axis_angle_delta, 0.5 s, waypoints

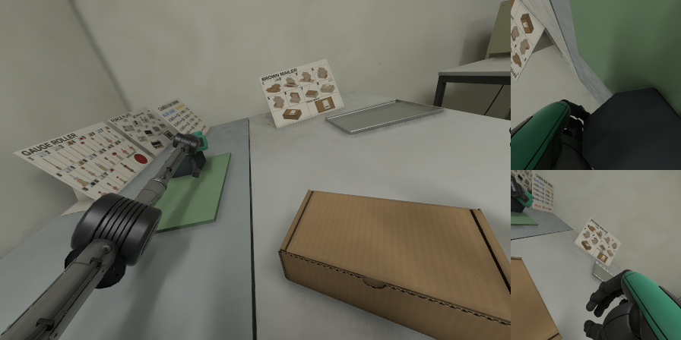R 572 -115 903, 36 22 -91, 78 46 42, 11, tips 15 34 124, 23 60 125, 6 60 126, -10 40 66, -21 39 59. L 828 674 811, 22 96 -17, -93 26 24, 52, tips 15 -1 124, 15 -92 125, 6 -43 74, -10 -40 66, -21 -39 60. Base. Head 29 2. Camera 306 44 1033, 74 49 -46, 43 -87 -24

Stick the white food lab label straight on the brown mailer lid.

right position: 0.0 0.0 0.0; gripper: 1.0; thumb: 0.0 0.0 0.0; index: 0.1 0.0 0.0; middle: 0.0 0.0 0.0; ring: 0.0 0.0 0.0; little: 0.0 0.0 0.0
left position: -0.2 0.4 0.0; gripper: 5.1; index: 0.0 0.1 0.1; middle: 0.0 0.0 0.1; little: 0.0 0.0 0.0
base: 0.0 0.0 0.0
